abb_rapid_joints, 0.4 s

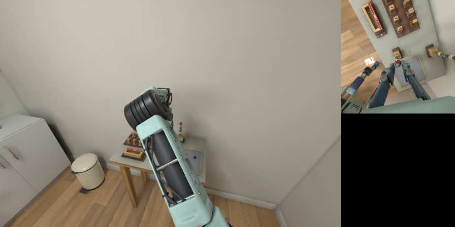R joints -24 50 -45 73 35 70 106, 628 -7 210, 0 0 -100, 79 -61 0, 24. Torso joints 395. Base. Camera 7 113 755, 83 -21 -52, -25 -97 0
MoveAbsJ [-24.4,50.2,-44.8,73.3,34.9,70.4,106.0], vmax, fine, tool0;
g_MoveTo 24.0;
Set_torso [395.1];
Set_base [0.0,0.0,0.0];

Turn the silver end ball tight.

MoveAbsJ [-19.3,46.7,-34.2,73.6,26.0,67.3,56.1], vmax, fine, tool0;
Set_base [-0.1,0.0,0.0];
